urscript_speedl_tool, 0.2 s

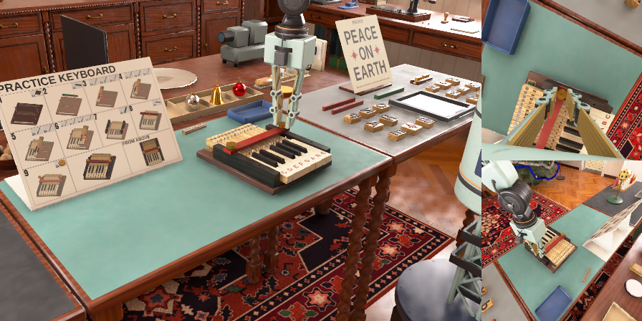R 144 524 1309, -1 100 -1, 85 0 -52, 25. Base. Camera 624, 2 45 89, 100 -3 0

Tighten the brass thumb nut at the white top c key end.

speedl(in_tool([-0.004, 0.001, 0.000, -0.01, 0.03, 1.53]), a=5)
rq_move(224)
set_base([0.000, 0.000, 0.00])
